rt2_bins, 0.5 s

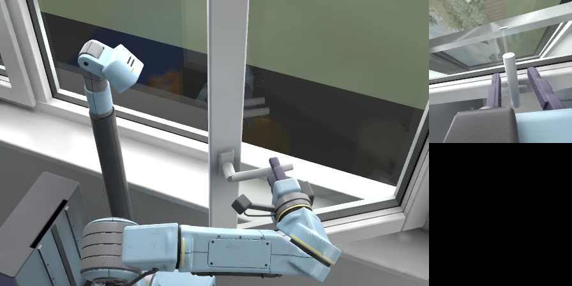R 315 170 1436, -58 81 0, 0 1 -100, 43. Camera 474 -536 2287, -25 62 -74, 93 37 0

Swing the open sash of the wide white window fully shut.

0 122 142 123 128 128 129 245
